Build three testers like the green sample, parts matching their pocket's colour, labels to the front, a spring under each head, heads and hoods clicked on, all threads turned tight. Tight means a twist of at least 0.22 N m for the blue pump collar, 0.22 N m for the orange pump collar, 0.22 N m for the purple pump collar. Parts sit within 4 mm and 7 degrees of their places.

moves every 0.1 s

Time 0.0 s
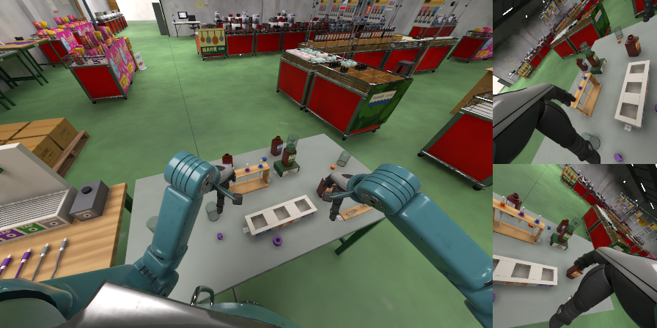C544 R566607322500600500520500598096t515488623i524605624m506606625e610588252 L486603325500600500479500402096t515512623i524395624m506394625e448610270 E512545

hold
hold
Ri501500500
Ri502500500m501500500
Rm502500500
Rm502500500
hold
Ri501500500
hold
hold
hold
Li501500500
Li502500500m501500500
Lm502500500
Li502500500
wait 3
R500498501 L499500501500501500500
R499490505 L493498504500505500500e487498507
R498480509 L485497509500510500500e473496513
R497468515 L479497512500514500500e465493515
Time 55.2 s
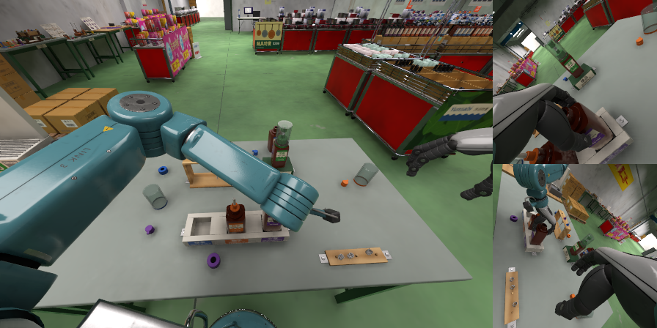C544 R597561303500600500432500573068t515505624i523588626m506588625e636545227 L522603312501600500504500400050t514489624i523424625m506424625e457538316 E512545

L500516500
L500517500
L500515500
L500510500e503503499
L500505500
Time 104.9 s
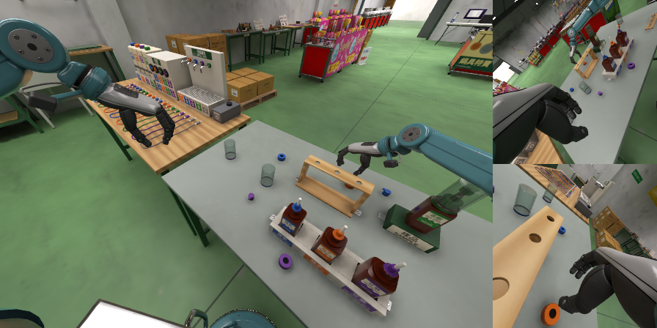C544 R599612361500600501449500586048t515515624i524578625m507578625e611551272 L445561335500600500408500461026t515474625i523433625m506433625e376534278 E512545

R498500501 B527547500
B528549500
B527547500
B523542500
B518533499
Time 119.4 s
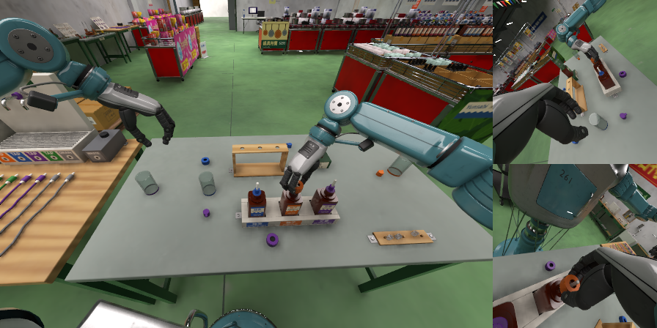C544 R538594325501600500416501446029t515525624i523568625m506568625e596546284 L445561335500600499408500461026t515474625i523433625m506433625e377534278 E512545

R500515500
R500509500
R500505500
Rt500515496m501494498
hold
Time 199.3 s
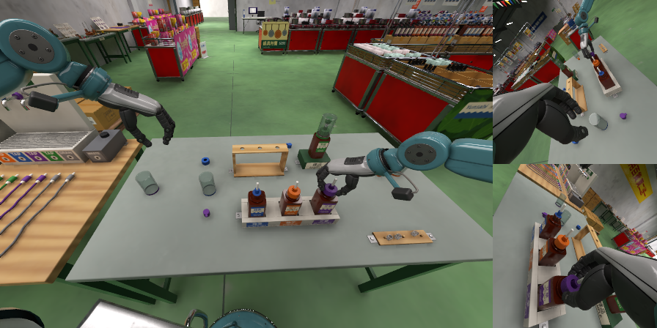C544 R565599326501600500425500566028t514525624i524567625m506569625e624529257 L445561335500600499408500461026t515474625i523433625m506433625e377534278 E512545

R500501500500527500500t503514496m500492497e501488495
R500501499500527500500
R501500500500528501500
R500500501500528501500
R500500501500529500500
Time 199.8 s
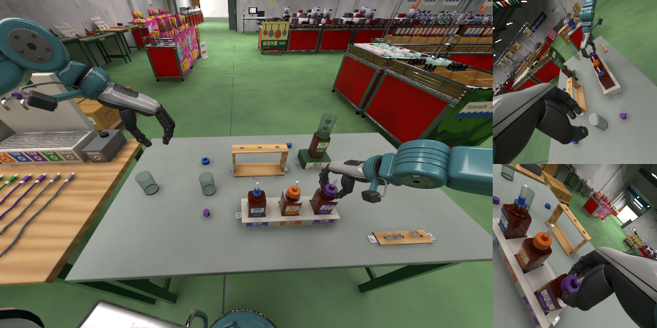C544 R565599326500600500466500594028t515525624i524567625m506568625e624525256 L445561335500600499408500461026t515474625i523433625m506433625e377533278 E512545

R500500501500529500500
R500500501500529500500
R500500500500531500500
R500500500500536500500e483499522
R500500500500543500500
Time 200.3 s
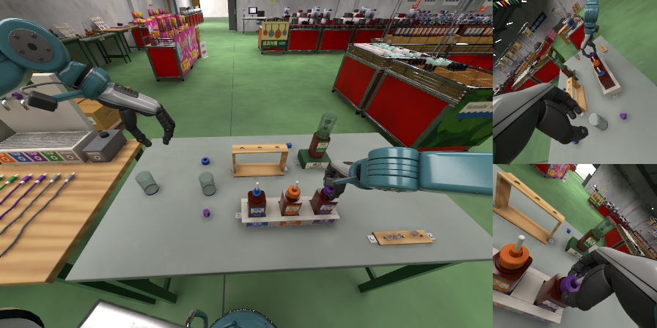C544 R565599326500600500527500596028t515525624i524567625m506568625e619527264 L445561335500600499408500461026t515474625i523433625m506433625e377534278 E512545

R500500500500545500500
R500500500501530500500
hold
hold
hold
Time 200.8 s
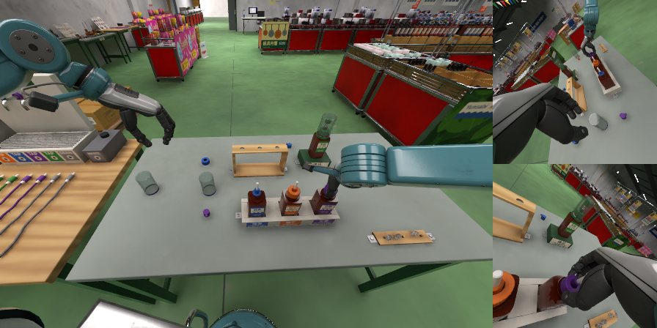C544 R565599326500600501558499581028t515525624i524567625m506568625e612528272 L445561335500600499408500461026t515474625i523433625m506433625e377534278 E512545

hold
Rt501511498i499495499m500495498
R500500500499499500500t500504500i500498500m500498500e499495500
R500500500500498500500t500499500i500501500m500501500
R500500500500495500500t500499500i500501500m500501500
R500500500500478500500t500499500i500502500m500502500
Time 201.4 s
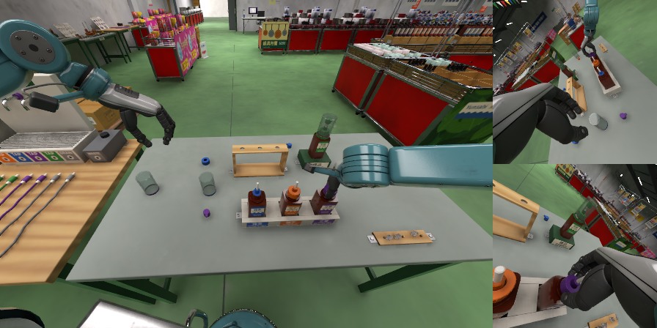C544 R565600326500600500551500586032t515523624i524569625m506570625e612527271 L445561335500600499408500461026t515474625i523433625m506433625e377534278 E512545

R500500500500460500500t500498500i500503500m500502500
R501500499500457500500t500497500i500504500m500504500e523499472
R501500500500462500500
R500499501500468500500i500503500
R500500500500472500500
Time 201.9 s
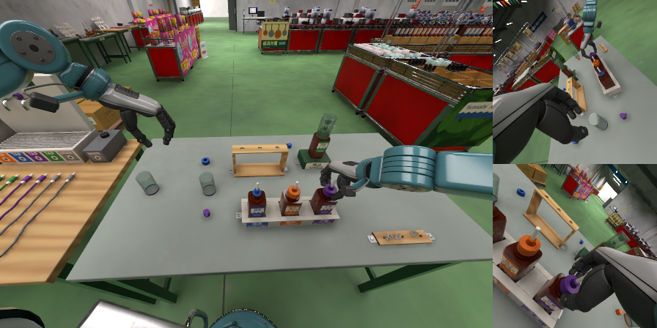C544 R565600326501600500484500599039t515520624i524574625m506574625e623527259 L445562335500600499408500461026t515474625i523433625m506433625e377534278 E512545

R501500499500473500500t500499500
R500500500500472500500
R500500500500473500500m500501500
R500500501500473500500e503504497
R501500500500473500500
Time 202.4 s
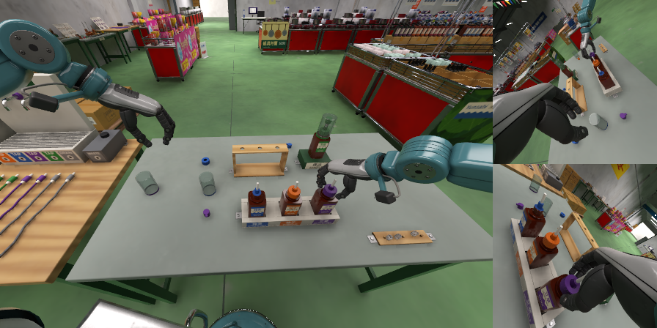C544 R565599326500600500439500579041t515519624i524574625m506575625e625526256 L445561335500600499408500461026t515474625i523433625m506433625e377533278 E512545

R501501500500472500500
R500500500500472500500
R499500500500472500500
R499500499500472500500
R500500499500471500500
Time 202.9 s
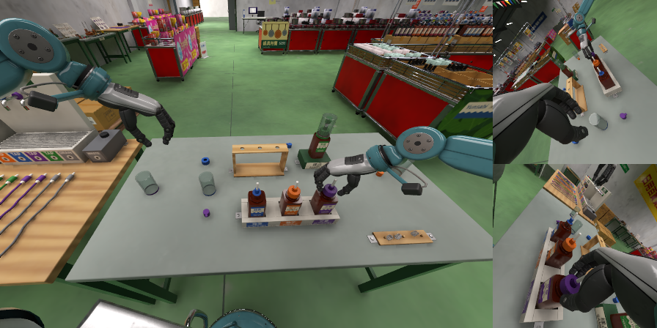C544 R565599326500600500410500543041t515519624i524574625m506575625e624534259 L445561335500600499408500461026t515474625i523433625m506433625e377533278 E512545

R500501500500463500500e485511522
R500501500500455499500
R499500501500451499500
R499500500500449500500e465506535
R500500500500448500500
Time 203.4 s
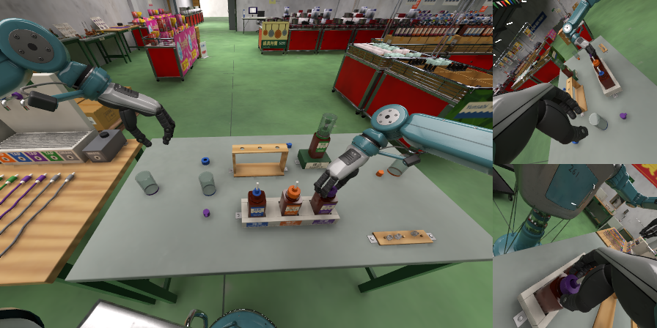C544 R565599326499600500411500455041t515519624i524574625m506575625e611540274 L445561335500600499408500461026t515474625i523433625m506433625e377534278 E512545

R500500500500448499500e458501531
R500501500500449499500e457496528
R501500500500452498500
R501499500500470498500
R501500500500489499500
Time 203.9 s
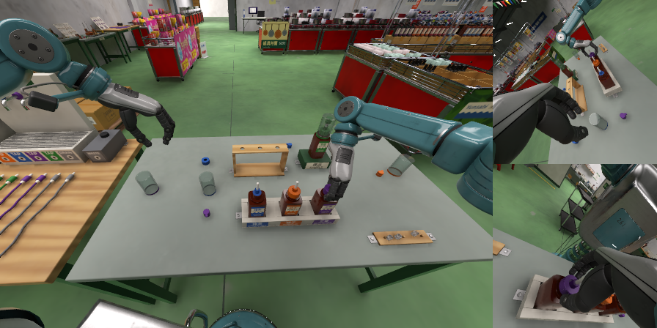C544 R565599326499600499465499406041t515519624i524574625m506575625e593539286 L445561335500600499408500461026t515474625i523433625m506433625e377533278 E512545

hold
Rt500503500i500497500m500497500
Rt500505500i500495500m500495500
hold
Rt500504500i500495500m500495500
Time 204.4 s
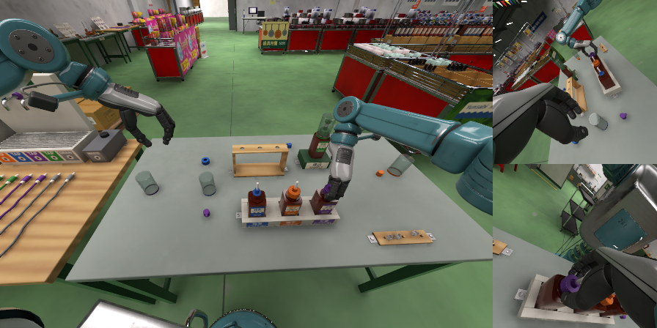C544 R565599326500600500465500406033t515523624i524570625m506571625e592539286 L445561335500600499408500461026t515474625i523433625m506433625e377534278 E512545

Rt500499500i500495500m500495500
Ri499499500m501500500
Rt501510498i499497499m500497499
Rt502522495i499493498m500494497
R500500501500503500500t503527492i499488497m499489496
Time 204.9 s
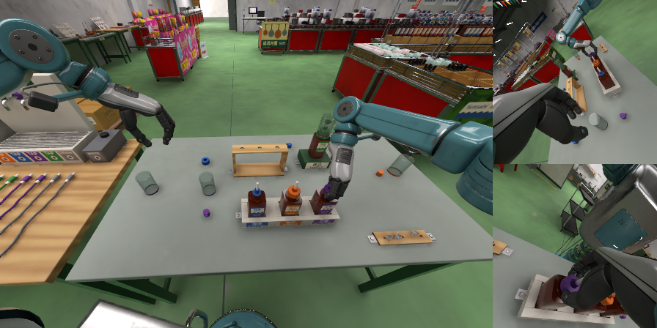C544 R565599326500600500465500406029t515525624i524568625m506569625e592539286 L445561335500600499408500461026t515474625i523433625m506433625e377533278 E512545

R500500500500521500500
R500501500501539500500t502525492i498486496m499487495e530499484
R501501500501548500500
R501500500500550500500e540496473
R500500500500550500500
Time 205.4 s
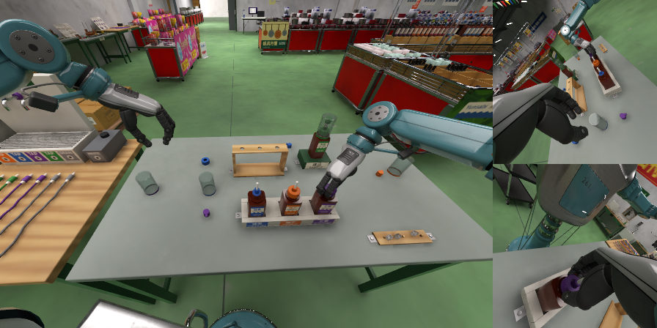C544 R565599326501600500410501456028t514526624i524567625m506569625e607539277 L445561335500600499408500461026t515474625i523433625m506433625e377533278 E512545

R500500500500550501500
R501500500501550501500e533490465
R501500500500548501500
R500500500500540501500
R499500501500531500500
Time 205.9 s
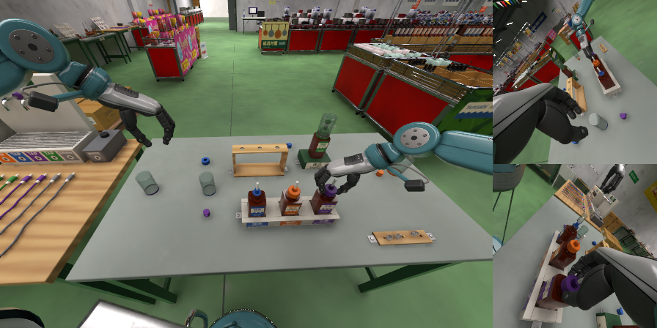C544 R565599326500600500407500537028t514526624i524567625m506569625e622534261 L445561335500600499408500461026t515474625i523433625m506433625e377534278 E512545

R500500501500527500500
R500500500500527500500e504481490
R501500500500527500500
R500501500500527500500e500487496
R500501500500527500500e502499496
